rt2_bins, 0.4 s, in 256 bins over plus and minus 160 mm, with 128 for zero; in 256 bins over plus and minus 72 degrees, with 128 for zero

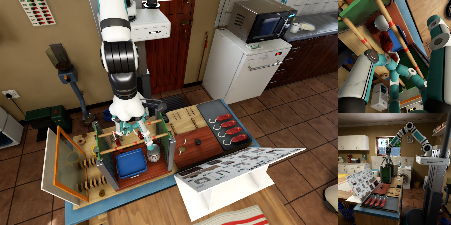R 613 -87 307, 6 -4 -100, 9 -100 5, 1, tips 0 -8 133, 90 -29 145, 6 7 133, -6 6 133, -89 -29 145. Base. Camera 940 -98 757, -60 25 -76, 35 94 4

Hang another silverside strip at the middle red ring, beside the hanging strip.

0 108 128 116 128 128 128 255 128 128 128 128 128 128 128 128 128 128 128 128 128 128 128 128 128 128
